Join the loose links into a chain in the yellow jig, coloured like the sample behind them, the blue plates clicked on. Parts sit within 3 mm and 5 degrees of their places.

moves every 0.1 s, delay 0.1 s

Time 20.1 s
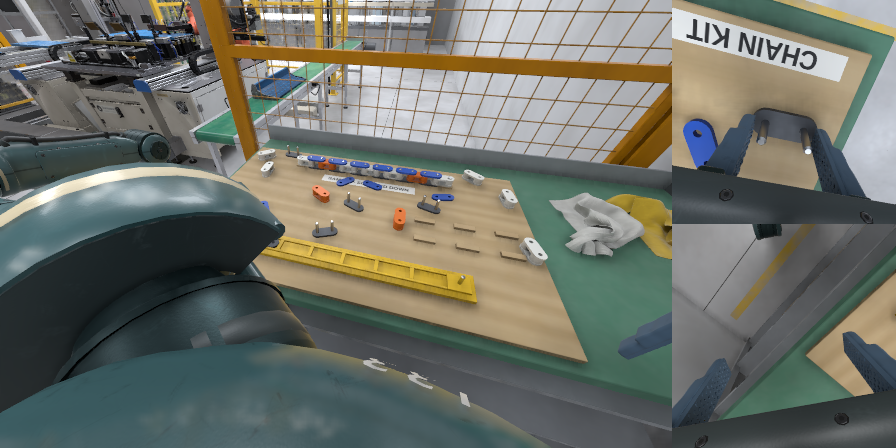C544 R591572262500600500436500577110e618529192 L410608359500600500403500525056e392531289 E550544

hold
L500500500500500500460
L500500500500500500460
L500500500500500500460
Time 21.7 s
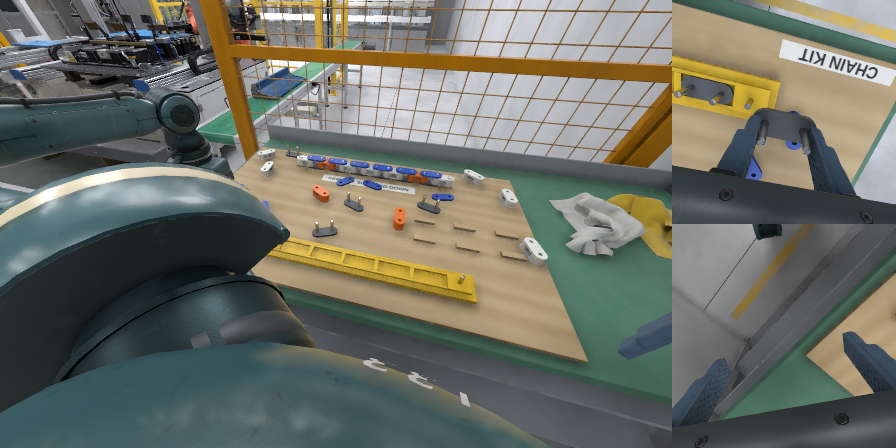C544 R591572262500600500436500577110e618529192 L437588352500600501403500526045e393525290 E550544

L557500486e509505535
L558501485e512509541
L557501486
L557500485
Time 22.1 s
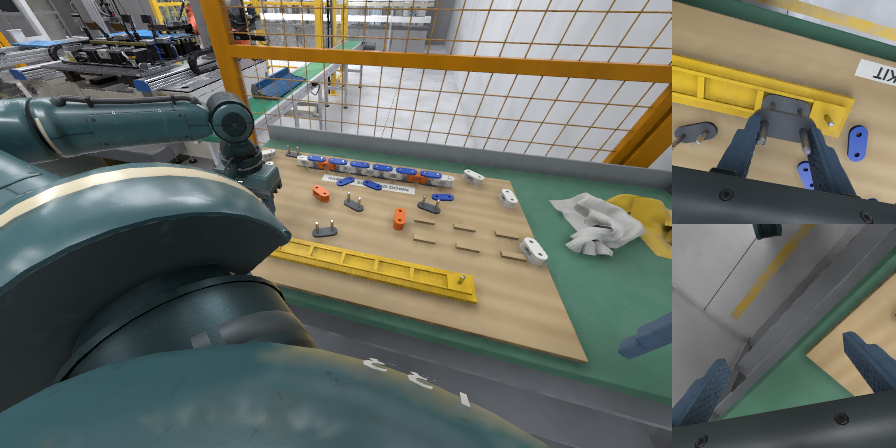C544 R591572262500600500436500577110e618529192 L463589345500600501403500526045e397527305 E550544

L557500485499501499500
L555502486
L548506488
L540511490
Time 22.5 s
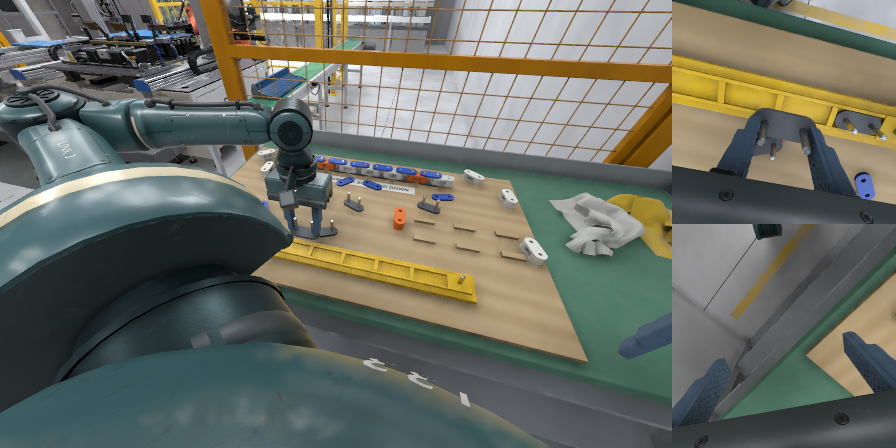C544 R591572262500600500436500577110e618529192 L487589339500600500404500527045e410533328 E550544

L523516494
L507519498
L499515500
L499509500
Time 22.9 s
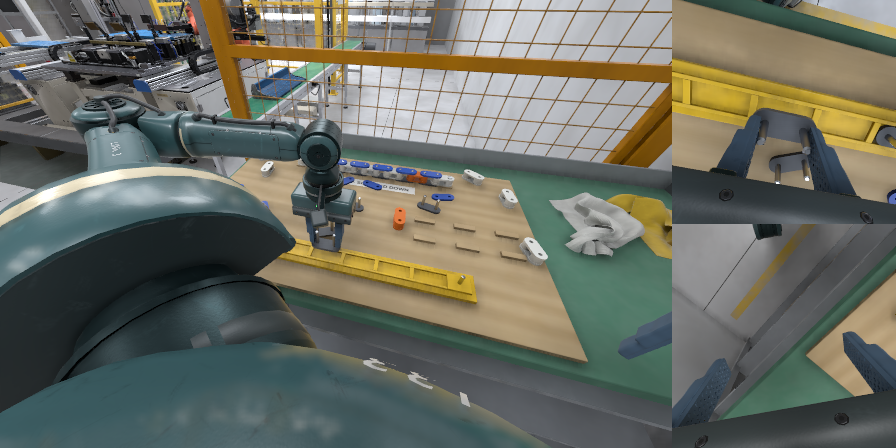C544 R591572262500600500436500577110e618529192 L496597337500600500404500527045e420538338 E550544

L500504500
hold
hold
L500508500
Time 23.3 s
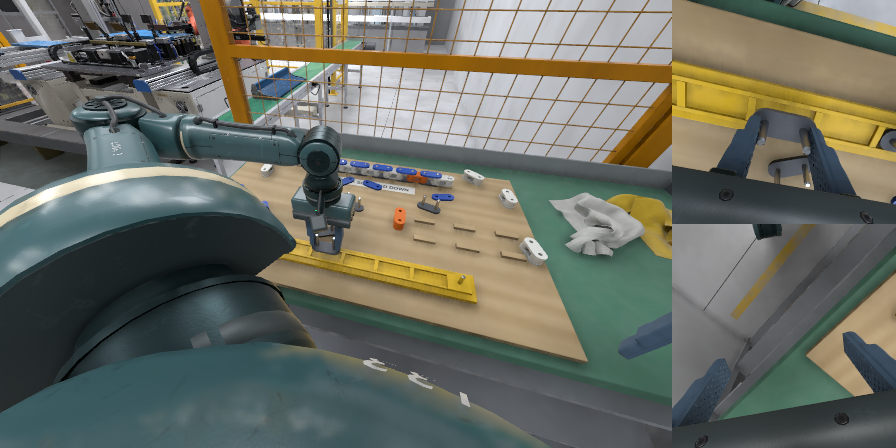C544 R591572262500600500436500577110e618529192 L495598337500600500404500527045e420538338 E550544

L500515500500500501500
L501513500
L500506500
L500503500
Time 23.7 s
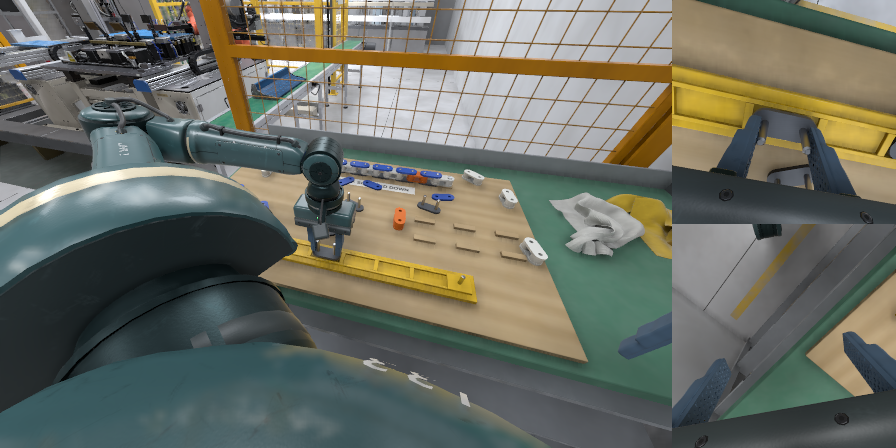C544 R591572262500600500436500577110e618529192 L496603337499600500404499527045e421539339 E550544

L500503500
L500504500
hold
L500505500
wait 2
L500501500
L500499501
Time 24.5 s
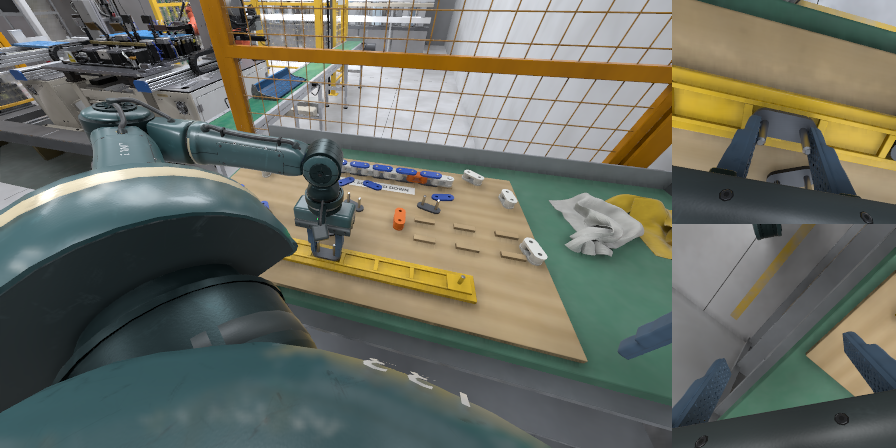C543 R591572262500600500436500577110e618529192 L496604337499600500404500527045e421539339 E550544

L500498501
hold
L500500500
L500501500
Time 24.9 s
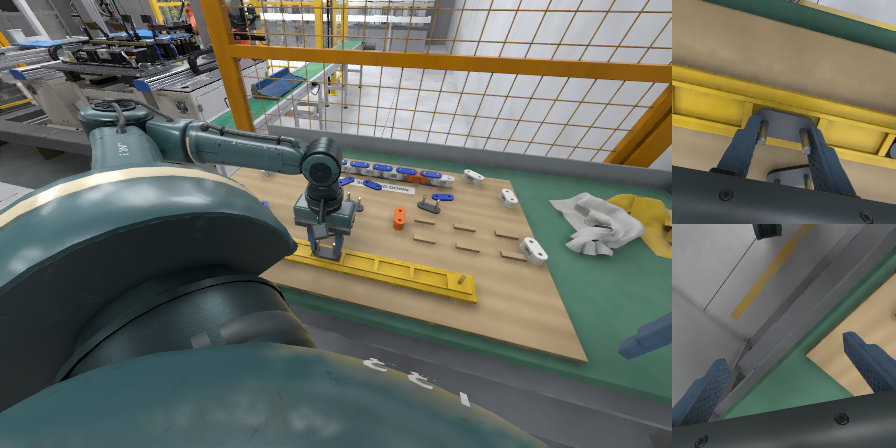C544 R591572262500600500436500577110e618529192 L496603337500600500404500527045e421539339 E550544

L500502500
L500503500
L500503500
L500503500
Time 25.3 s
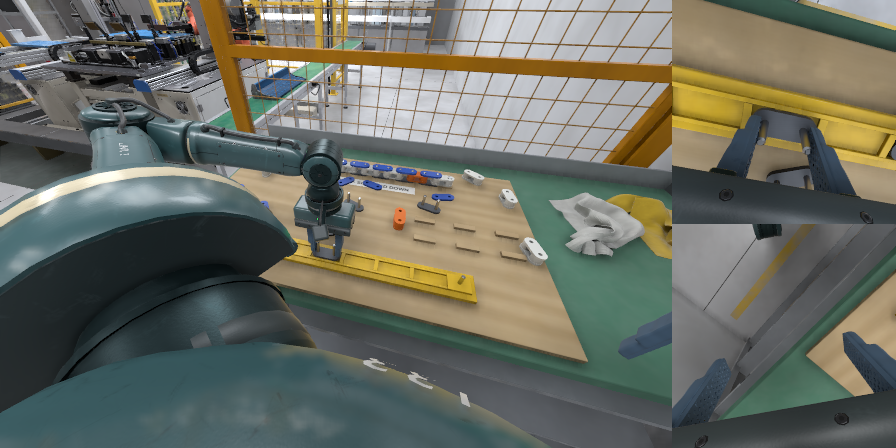C544 R591572262500600500436500577110e618529192 L496604337499600500404499527045e421539339 E550544

hold
hold
L500500500500500500511
hold
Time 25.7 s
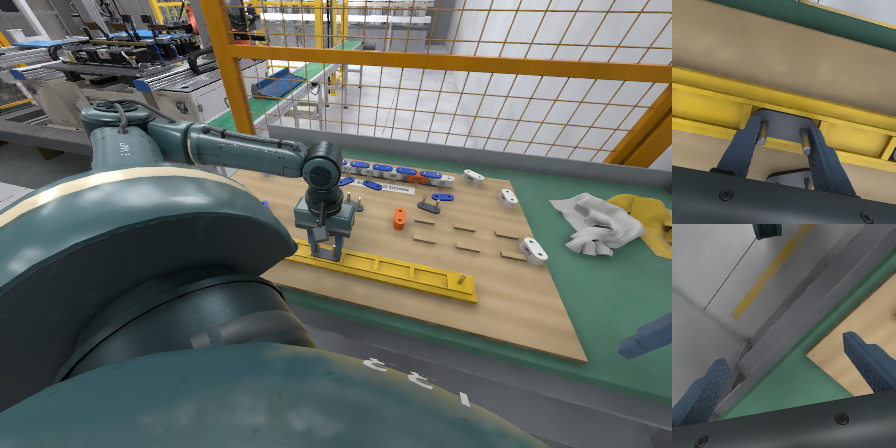C544 R591572262500600500436500577110e618529192 L496605337500600500404500527045e421539339 E550544

hold
hold
L500499500
L500494500
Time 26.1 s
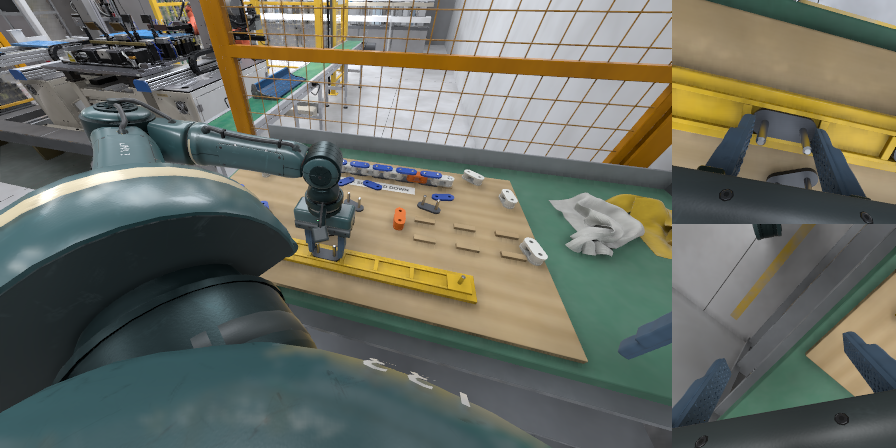C544 R591572262500600500436500577110e618529192 L496605337500600500404500527056e421539339 E550544

L500488500
L500479500
L500473504500497500500
L498479524500486500500
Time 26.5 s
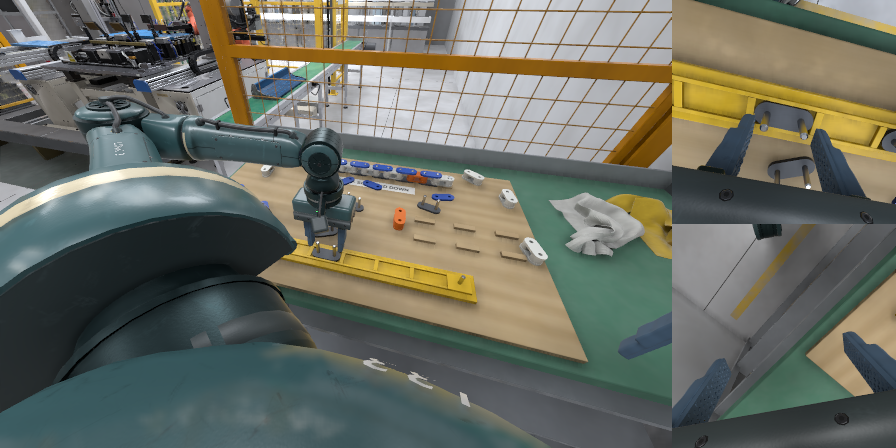C544 R591572262500600500436500577110e618529192 L495597337500600500403500526056e421538338 E550544

L497489543500476500500
L497500545500475500500
L497509536501479500500
L498512522501486500500
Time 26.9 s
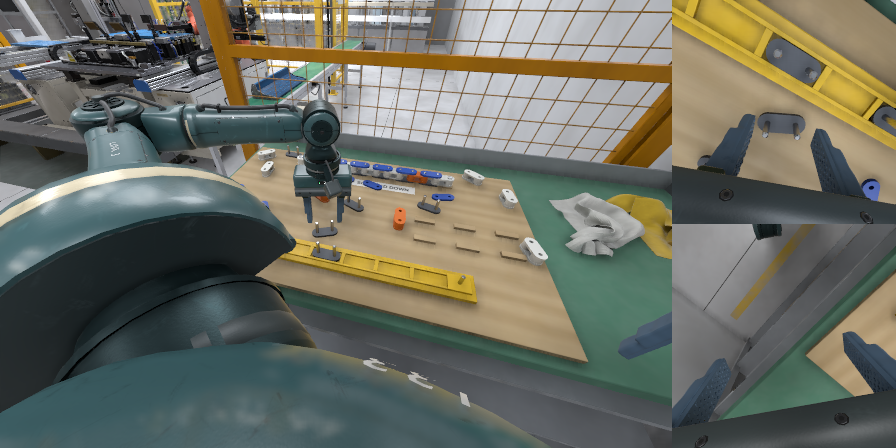C544 R591572262500600500436500577110e618529192 L494594353500600500400500494056e420538338 E550544

L499511510500492500500
L499507504
hold
L500500500501500500500
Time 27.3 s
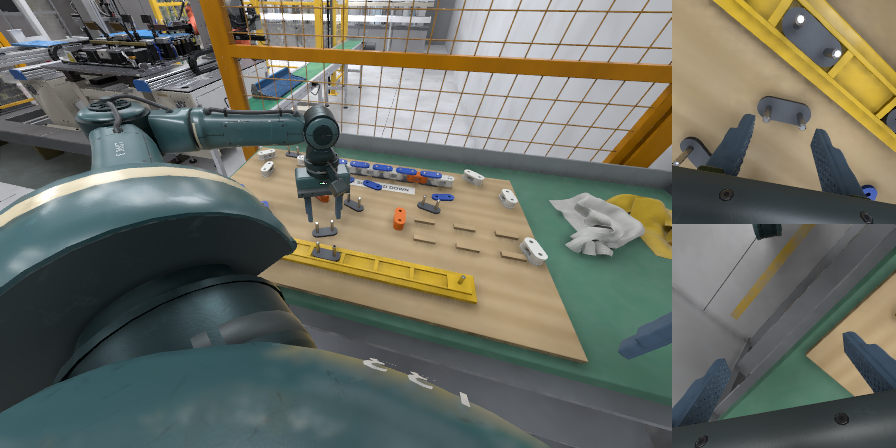C544 R591572262500600500436500577110e618529192 L494598358500600500401500483056e421539339 E550544

hold
hold
L500512499
L500524499
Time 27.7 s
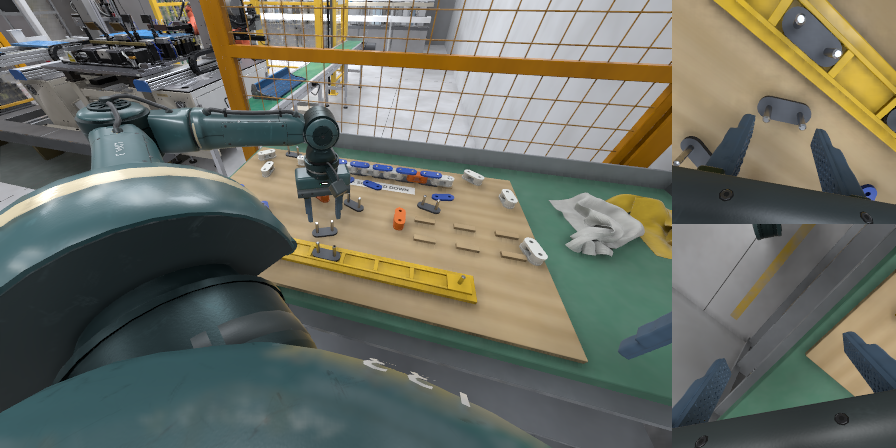C544 R591572262500600500436500577110e618529192 L494598358500600501401500483056e421538339 E550544

L499524500
L500517500
L500509499
hold
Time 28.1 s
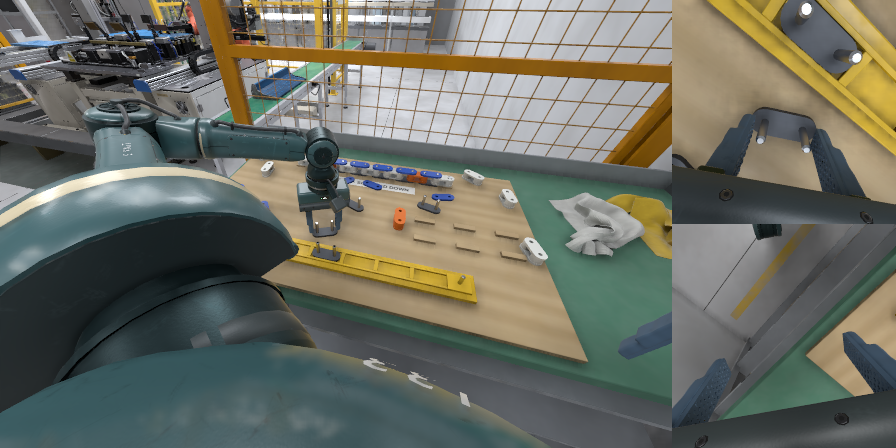C544 R591572262500600500436500577110e618529192 L494607357500600500401500483056e422540339 E550544

L500500500
hold
L500500500500500500460
L500500500500500500460
L500500500500500500460
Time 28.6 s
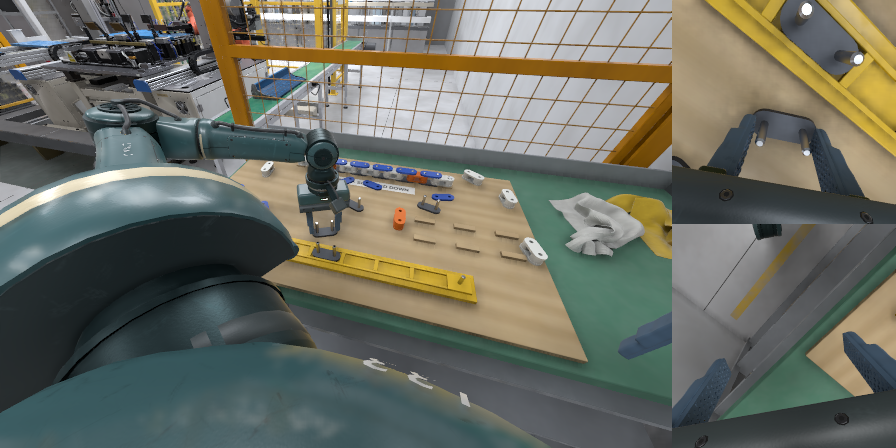C544 R591572262500600500436500577110e618529192 L494608357500600501401500483050e422540339 E550544

L500500500500500500490
L500499500500500500490
L500493500500500500490
L501484500500501500500
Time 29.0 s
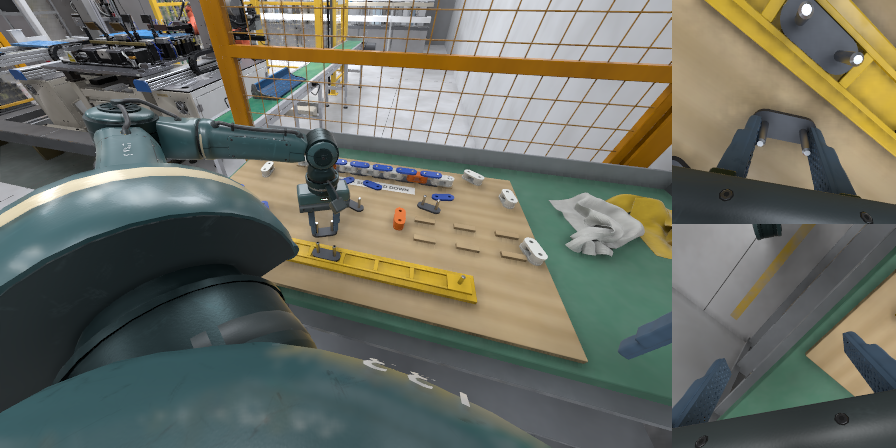C544 R591572262500600500436500577110e618529192 L494607357500600500401500483045e422540339 E550544

L503471496500506500500
L507461491500510500500
L516465479499514500500
L525475468499516501500
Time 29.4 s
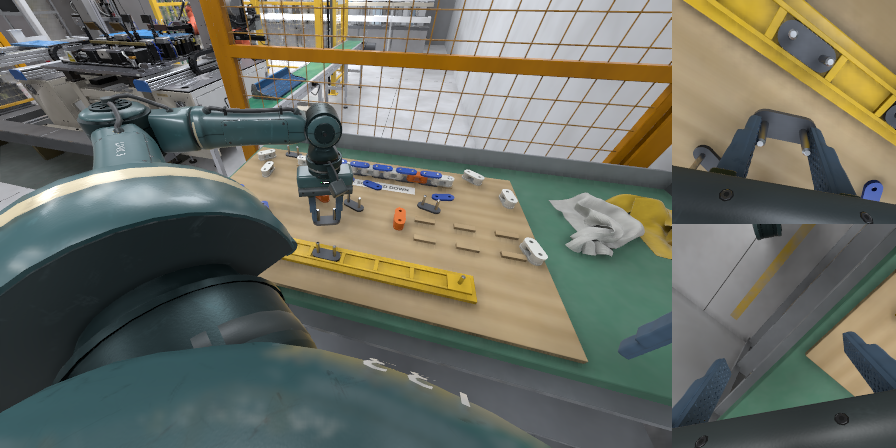C544 R591572262500600500436500577110e618529192 L496594354501600501400501494045e422539339 E550544

Re500500499 L531487461500517501500e528508518
L531497459500517500500
L528505463500514499500
L523512470499511500500
